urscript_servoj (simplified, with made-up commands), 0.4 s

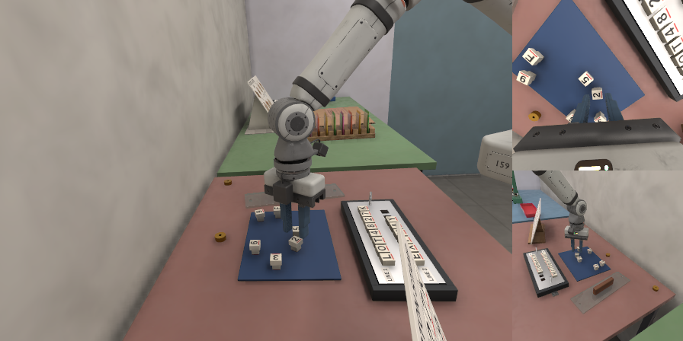R joints 8 53 84 0 44 -38, 679 -84 58, 0 0 -100, -50 87 0, 28. Torso joints 540. Base. Camera 894 394 397, -27 -89 -37, -94 32 -9
servoj([0.1348, 0.9190, 1.4592, 0.0017, 0.7596, -0.6570])
rq_move(189)
set_torso([0.540])
set_base([0.000, 0.000, 0.0000])

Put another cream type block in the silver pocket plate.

servoj([0.1347, 0.9549, 1.4501, 0.0018, 0.7325, -0.6566])
set_base([0.000, 0.000, -0.0006])
